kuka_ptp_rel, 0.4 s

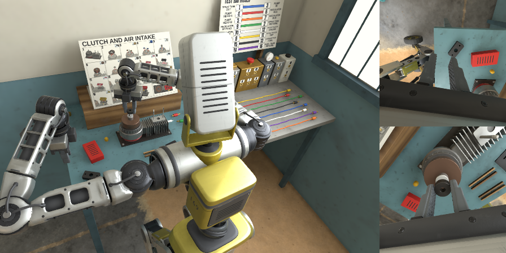R joints 96 -9 -83 53 -89 99 -84, 488 84 926, 0 -1 -100, -55 -83 1, 27. L joints 113 90 -85 124 -73 113 -67, 286 375 977, 0 0 -100, 97 -26 -1, 23. Torso joints 305. Base. Camera -381 362 1696, 60 -42 -68, -49 -87 10

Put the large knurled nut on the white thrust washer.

R: PTP_REL {A1 -0.63, A2 0.21, A3 -0.37, A4 0.40, A5 -0.29, A6 -0.58, A7 0.11}
R: GRIP(0.0)
